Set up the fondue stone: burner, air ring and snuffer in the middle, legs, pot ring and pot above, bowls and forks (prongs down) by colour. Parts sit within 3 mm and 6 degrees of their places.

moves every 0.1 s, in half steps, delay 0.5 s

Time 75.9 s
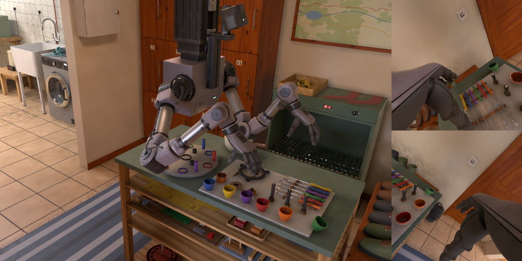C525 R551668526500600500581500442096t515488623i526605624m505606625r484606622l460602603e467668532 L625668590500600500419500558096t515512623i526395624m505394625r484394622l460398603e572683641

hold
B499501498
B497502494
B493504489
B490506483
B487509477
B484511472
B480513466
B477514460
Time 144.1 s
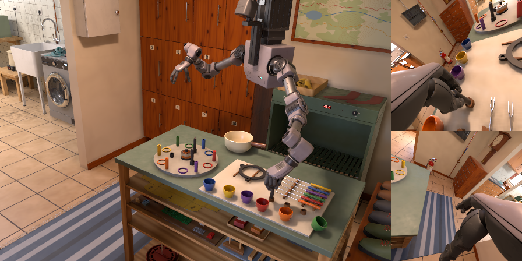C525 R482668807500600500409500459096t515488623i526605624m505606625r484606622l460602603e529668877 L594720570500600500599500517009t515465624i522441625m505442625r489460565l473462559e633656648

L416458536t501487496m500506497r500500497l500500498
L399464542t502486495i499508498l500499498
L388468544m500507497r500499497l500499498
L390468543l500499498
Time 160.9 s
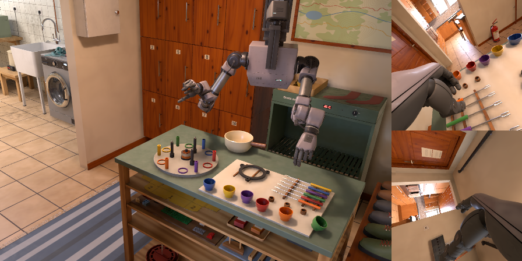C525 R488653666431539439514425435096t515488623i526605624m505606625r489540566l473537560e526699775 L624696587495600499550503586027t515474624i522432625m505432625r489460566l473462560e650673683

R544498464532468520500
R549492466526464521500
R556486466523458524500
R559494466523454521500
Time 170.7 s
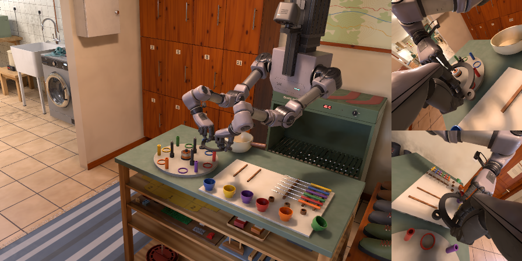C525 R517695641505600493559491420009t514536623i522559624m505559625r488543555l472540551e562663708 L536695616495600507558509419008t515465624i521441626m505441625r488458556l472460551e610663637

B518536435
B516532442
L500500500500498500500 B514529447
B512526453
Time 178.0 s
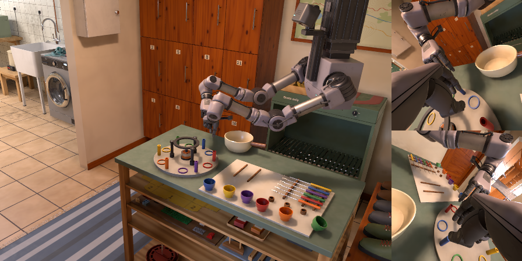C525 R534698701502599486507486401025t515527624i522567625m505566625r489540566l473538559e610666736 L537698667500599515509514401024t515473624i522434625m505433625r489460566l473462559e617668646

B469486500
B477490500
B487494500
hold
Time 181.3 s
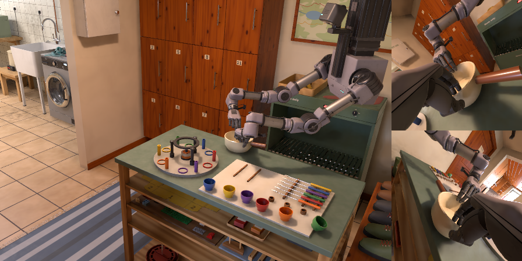C525 R572724725502595470506470405016t515531625i522562625m505562625r489540566l473538559e644672763 L576724684496595531513531406017t515469624i522437625m505438625r489460566l473462559e656677657

Rt500501499i500498499m500498499 Lt500497500i500500499
Rt502515494i499491496m500490496r500500498l500500499 Lt500497500i500499499
Rt504528486i499483492m500483492r500500497l500500497 L499500498t500496500
R500500500t506537479i498478489m500480488r500500497
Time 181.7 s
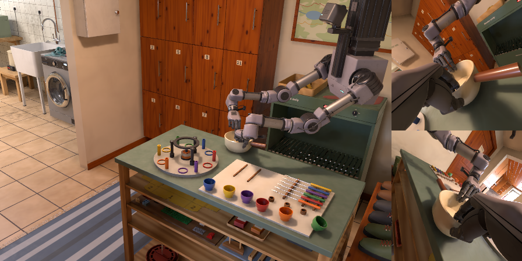C525 R571724725502595470506470405004t515537625i521556626m505557626r489540566l473538559e644671763 L576724684496595531513531406008t515466624i521442625m505444626r489460566l473462559e656677657

Rr500500497l500500498 Lt499496500i500499500
Rr500500497l500500498 Lt499500500
Rm500480489r500500497l500500498 Lt501487495i499507498m500507497r500500498l500500499
Rr500500497l500500498 Lt504473487i499515495m500514493r500500497l500500498
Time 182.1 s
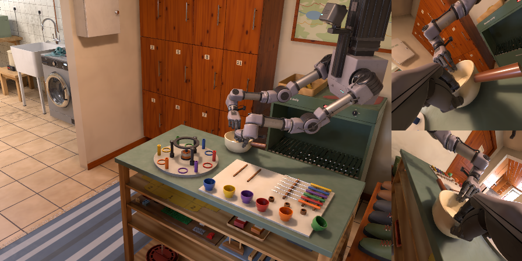C525 R571724725502595470506470405000t515540624i521554626m505556626r489540565l473538559e644671763 L576724684496595531513531406005t516462624i521442625m505443625r489460566l473462559e656677657

R499498498 Lt506464479i498519491m500519489r500500497l500500497
Rr500501497l500501498 Lt506466480r500500497
Lt506466480i498519492r500500497l500500498
Lm500518490r500500497l500500498
R499498498r500501499l500501498 Lr500500497l500500498
hold
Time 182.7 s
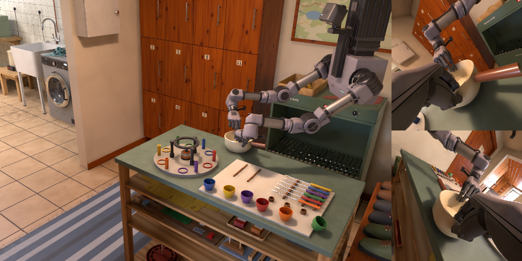C525 R571724725502595470506470405000t514541623i521553625m505555626r489540559l473538554e644671763 L576724684496595531513531406000t515457623i521443625m505444625r489460564l473462557e656677657

R499486498 L497486499i499519491r500499497l500499498
R499464498 L497464499
R493438497 L494434499
R488414496 L491412497r500499499l500499498
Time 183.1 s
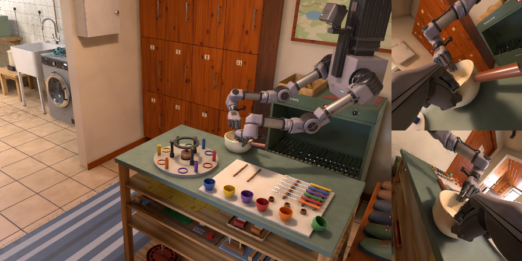C525 R571724725502595470506470405000t514541623i521553625m505555626r488541557l473539552e644671763 L576724684496595531513531406000t515457623i521444625m505444625r489460560l473462554e656677657

R482400495 L485400495
R481396493 L481396493
R483394492 L483394492
R483396492498498501500 L483396492500498500500
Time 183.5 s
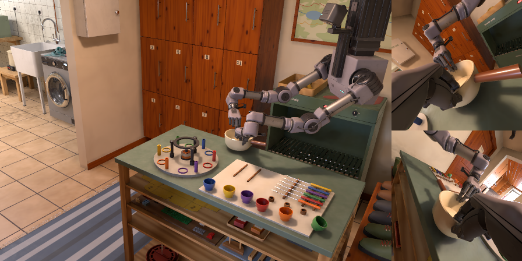C525 R571717725502595470506470405000t514541624i521553625m505555626r488542556l472539551e645672763 L575717684496595531513531406000t515458623i521444625m505444625r488459557l473461553e656677657

R484412494 L487412494
R488434496 L491434497
R493460497 L493458497
R497482499
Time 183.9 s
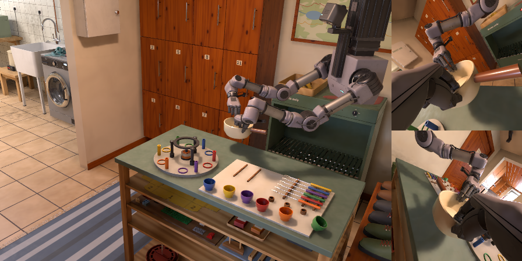C525 R568695724502595470506470405000t514541624i521553625m505555626r488542556l472539551e641667762 L572695683496595531513531406000t515458623i521444625m505444625r488458556l472461551e652672656

Rt508536480m500480488r500501499l500501500
L500498500
hold
hold
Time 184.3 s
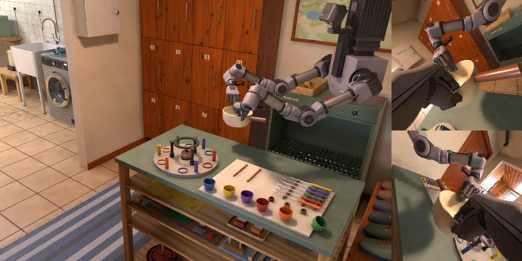C525 R566681723502595469507469405000t514541624i521553625m505555626r488542556l472539551e638660761 L570681682496595531514531406000t515458623i521444625m505444625r488458556l472461551e648666655

hold
R498500501
Lt508466480r500499499l500499500
hold
hold
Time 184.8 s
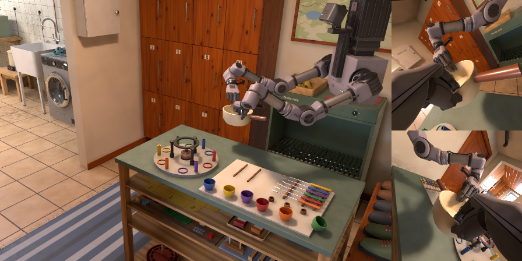C525 R566681723502595469507469405000t514541624i521553625m505555626r488543555l472540551e638659761 L570681682496595531514531406000t515458623i521444625m505444625r488458556l472461551e648665655

B502502500
B508506499
B517512497
B526518496
B533523495
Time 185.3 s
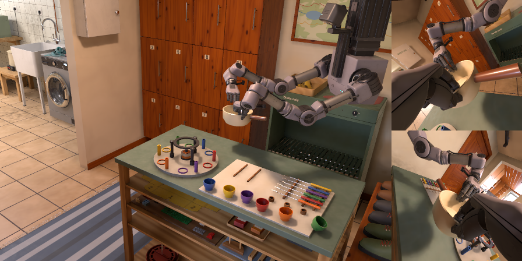C525 R566681723502595469507469405000t514541624i521553625m505555626r488543555l472540551e638660761 L570681682496595531514531406000t515458623i521444625m505444625r488457555l472460551e648665655

B540528493
B546532492
B550535492
R497496499 B553538492
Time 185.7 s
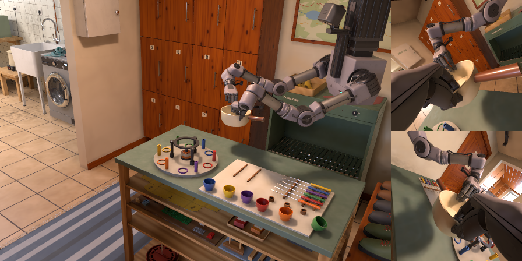C525 R560681719502595469506469405000t514541624i521553625m505555626r488543555l472540551e632660757 L564681678496595531513531406000t515458623i521444625m505444625r488457555l472460551e641665651

B554538491
B553538491
B551536492
B549534492
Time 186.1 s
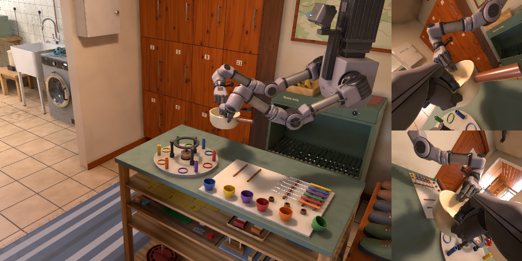C525 R541681708501595469504469405000t514541624i521553625m505555626r488543555l472540551e614660744 L545681667497595531511531406000t515458623i521444625m505444625r488457555l472460551e621665638

B546532492
Rt509535480 B540529493
B533524495
B526518496
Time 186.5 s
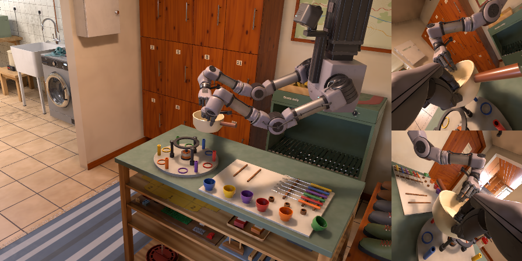C525 R518681694500595469502469405000t514541624i521553625m505555626r488543555l472540551e593659729 L521681653498595531509531405000t515458623i521444625m505444625r488457555l472460551e597665622

B517512497
B509506498
hold
hold
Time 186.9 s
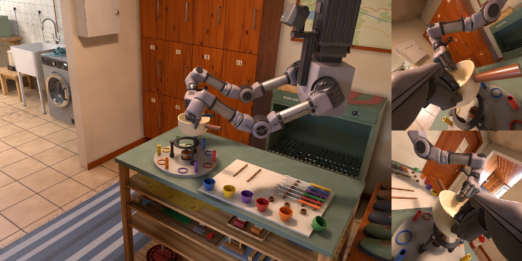C525 R501681685500595469500469405000t515541624i521553625m505555626r488543555l472540551e576659718 L502681644498595531507531405000t515458623i521444625m505444625r488457555l472460551e578665611

hold
hold
R498500501 L497500499
R497516499501500497500 L497516499502500499500
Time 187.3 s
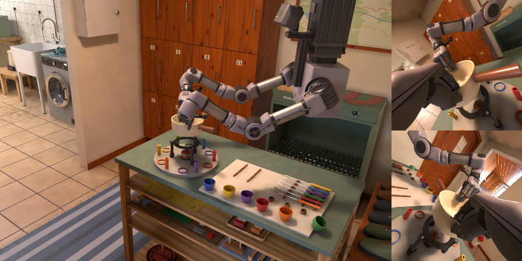C525 R496681683499595469499469405000t515540624i521553625m505555626r488543555l472540551e571659715 L497681641499595531506531405000t515458623i521444625m505444625r488457555l472460551e573665608

R494536499 L496536498501500497500
R494544499501502497500 L495546496501500497500
R494544499 L494544499501500497500
R497528499 L497526499
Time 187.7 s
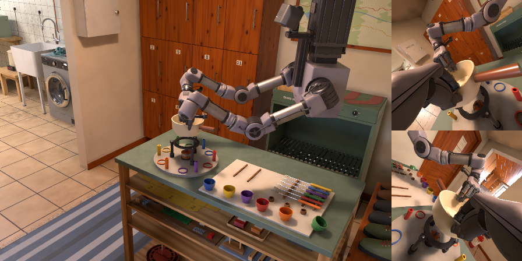C525 R496681683499595469499469405000t515541624i521553625m505555626r488543555l472540551e571659715 L498681642498595531506531405000t515458623i521444625m505444625r488457555l472460551e573665608

R497510499 L497510499
R498500501
hold
hold
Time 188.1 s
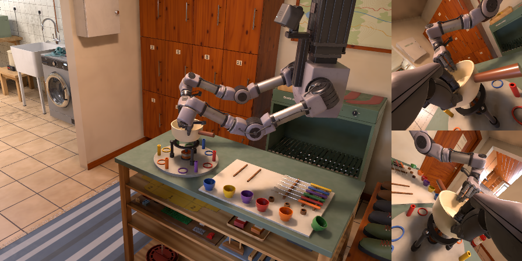C525 R496691682501595470498470405000t515540624i521553625m505555626r488543555l472540551e571659715 L497691641501595531506531405000t515458623i521444625m505444625r488457555l472460551e573666608

hold
hold
Lt507467481i498520490
hold
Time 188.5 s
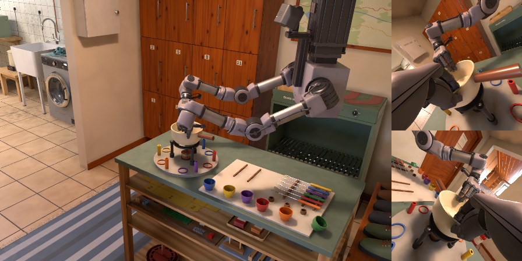C525 R496692682501595470498470405000t515540624i521553625m505555626r488543555l472540551e571660715 L497692641501595531506531405000t515458623i521444625m505444625r488457555l472460551e573666608

R499496503
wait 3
R498500501500500500500 L501498497501498502500
R496502501499498503500 L501502497499496503500
R496506501 L501506497
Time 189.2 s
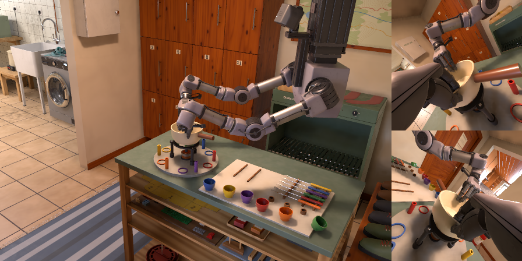C525 R496692683501595470498470405000t515541624i521553625m505555626r488543555l472540551e572660715 L497692641501595531506531405000t515458623i521444625m505444625r488457555l472460551e573666608

R496506501t507535481i498478489m500480487 L499506498
R498506501500500500500 L499506498501500502500
R498504501 L499506498
R498506501 L499504498
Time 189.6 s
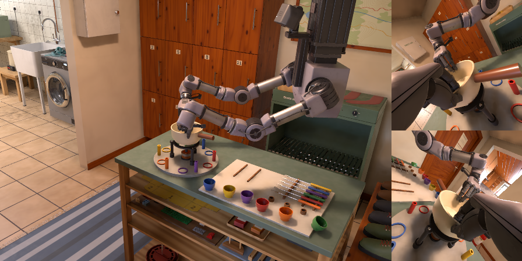C525 R496693682501595470499470405000t515541624i521553625m505555626r488543555l472540551e571660715 L497693641499595531507531405000t515458623i521444625m505444625r488457555l472460551e574668608

R498506501 L499504498
R498504501 L499504498
hold
hold
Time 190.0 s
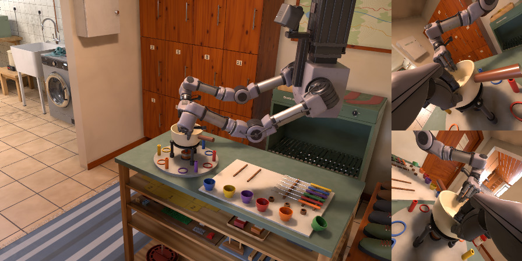C525 R495695682501595470500470405000t515541624i521553625m505555625r488543555l472540551e571659715 L497695641499595532507532405000t515458623i521444625m505444625r488457555l472460551e575669608

hold
R498500501500498500500t504519492i499489495m500489494 L499502498t503482492i499510495m500510495
Rt500499500i500499500m500499500 L500502500500498500500t500501500i500501500m500501500
Ri500501500m500501500 Li500499500m500499500
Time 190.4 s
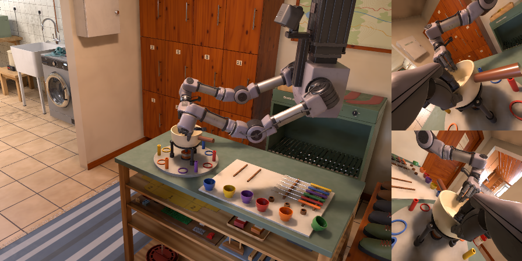C525 R495696682501595470500470405000t515541624i521553625m505555625r488543555l472540551e571659715 L497696641499595532507532405000t515458623i521444625m505444625r488457555l472460551e575669608

hold
Rt500500499i500500499m500500499 Lt501500500m500500499
Rt500499500i500501500m500501500 Lt500501500i500499500m500499500
Rt500496500i500505500m500504500r500500501 Lt500505500i500496500m500496500r500500501
Rt501491500i501510499m500508499r500498505l500499504 Lt500512500i501491500m500491500r500502505l500501504
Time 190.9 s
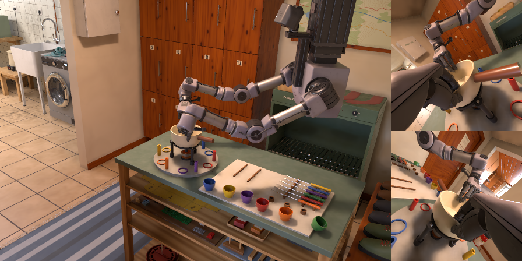C525 R495696682501595470501470405002t514539624i521555626m505556626r488543555l472540551e571658715 L497696641498595532508532405001t515459624i521442625m505443625r488457555l472460551e575669608

R502500499t501491500m500508499r500499505l501497505 Li501493500m500493500r500501505l501503505
Ri501505500m500504500r500499505l501498506 L503500501t500507501i500497500m500497500r500501505l501502506
R502500499t500498501r500499505l500499504 Lr500501505l500501504
Rr500499505l500500503 Li500501500r500501505l500500503
Rr500499504l500500502 Lr500501504l500500502
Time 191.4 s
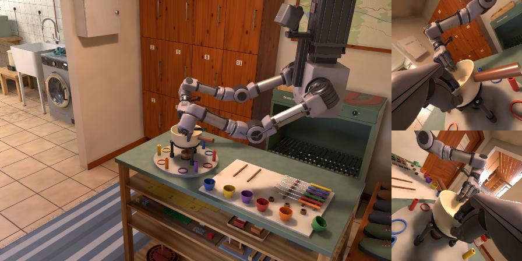C525 R495696683501595470501470405012t515534624i522560625m505562625r488542557l472540552e571658715 L497696641498595532508532405012t515465624i522437625m505438625r488458557l472460552e575670608

hold
R500486500 L498486501
R500464500 L497464499
R498442508500504500500 L505450492499500498500
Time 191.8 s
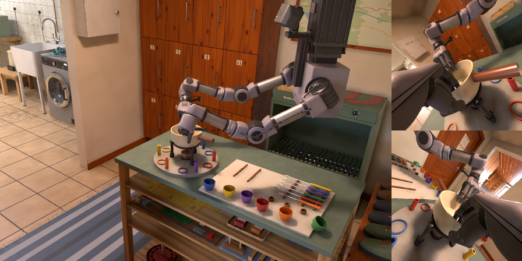C525 R495696682501595470501470405022t515528625i522565625m505566625r489541564l473538558e571659715 L497697641498595532508532405022t515472625i522434625m505435625r489459564l473462558e576670608

R500432522501512502500 L517448479498500497500
R503428546499526503500t500497500i500503500m500503500 L539466458497500495500t500503500i500497500m500497500
R508426574498540504500t500496500i500504500m500504500 L561496432493498490500t500507500i501493500m500493500
R510422596496548505500 L578520415491496487500t500510500i501490500m500490500
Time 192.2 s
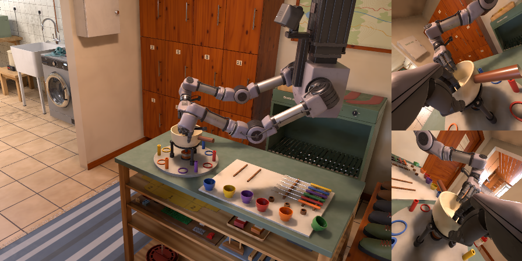C525 R495693682501595470501470405022t515529625i522565625m505566625r489540566l473538559e571659715 L497693641498595532508532405022t515472625i522435625m505435625r489460566l473462559e575669608

R509420602496552505500 L582534410491496487500t500511500i501489500m500489500
R509416602496554505500 L584544409491496487500t500511500i501490500m500489500
R508416600494554506500 L581548411491496487500t500511500i501490500m500489500
R507416603495554508500 L581550411491496487500t500508500i501492500
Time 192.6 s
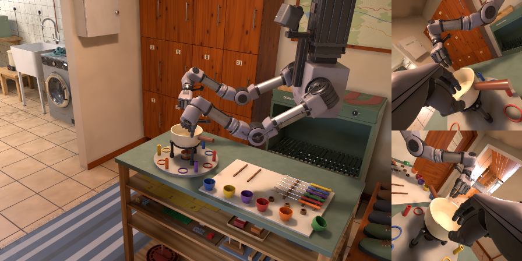C525 R495677692493595470484469406027t515526625i522568625m505568625r489540566l473538559e574666721 L505686632502596528510528405028t515475625i522431625m505432625r489460566l473462559e578674602

R507418603497554507500 L581550411490496485500
R508416600496554505500 L580550410490496485500
R507416598496554505500 L578548411491496487500
R505416599499552506500 L581546411491496487500
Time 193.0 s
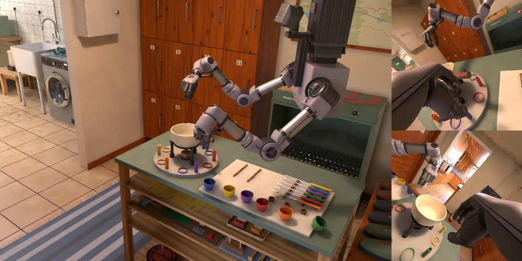C525 R497659714477594473451465420030t515525625i522569625m505570625r489540566l473538559e580671737 L523694613509597522516520403056t515488625i524418625m505417625r489460566l473462559e592685585

R507418598499552506500 L579546413491496487500
R506420597499552506500 L577546414491498487500
R506426589499548506500 L577542416491498489500
R504438572499540506500 L562538431492496491500
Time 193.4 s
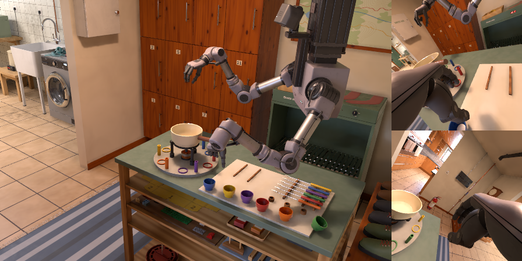C525 R498640736464592483425460447030t515525625i522569625m505570625r489540566l473538559e583667750 L541705593518597516521512403064t515493625i524413625m505414625r489460566l473462559e610688565

R502456554499530503500 L544538450495498492500
R499476532501518502500 L522530476
R500488514 L509520492499500498500
L501508497
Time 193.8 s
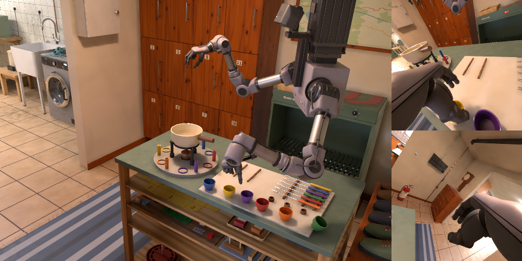C525 R499623757456590496413456479030t515525625i522569625m505570625r489540566l473538559e581659756 L559715575527596510524503403064t515493625i524413625m505414625r489460566l473462559e628682547

hold
hold
hold
L501516502
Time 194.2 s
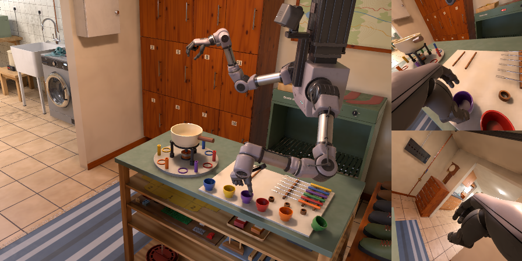C525 R499616766454589502411454493030t515525625i522569625m505570625r489540566l473538559e579655757 L565721568530595508525500403064t515493625i524413625m505414625r489460566l473462559e634679542

L503534501t500499500i500502500m500502500
L503538501t500496500i499506500m500505500
L500530500t500492500i499509500m500508500
L499520498t500490500i499510500m500510500
L500510500t500491500i500505500m500505500
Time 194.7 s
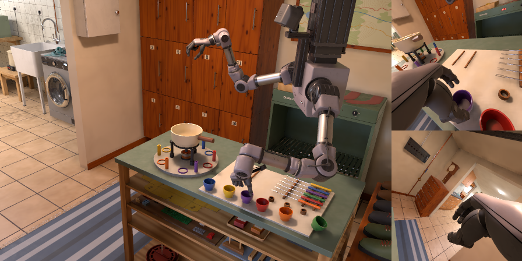C525 R499616766454589503411455492030t515525625i522569625m505570625r489540566l473538559e579655757 L565722567530595507525500403064t515493625i524413625m505414625r489460566l473462559e634680543

Lt500498500i500501500m500501500
L500502500t500491499i500504500m500503499r500500498l500500499
Lt500485498i499508499m500507498r500500497l500500497
L500502500500498500500t500483497m500508498r500500497
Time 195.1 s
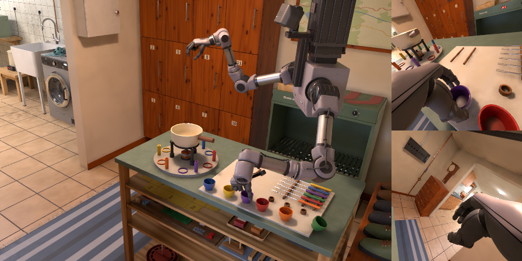C525 R499616766454589503411455492030t515525625i522569625m505570625r489540566l473538559e579655757 L565729567530595508525500403053t515488625i523420625m505420625r489460566l473462559e634683547

Lt501482497i499510499m500510498r500500497l500500498
Li499510499r500500497l500500498
L500498500r500500497l500500498
L498480501r500500497l500500498
L493456504
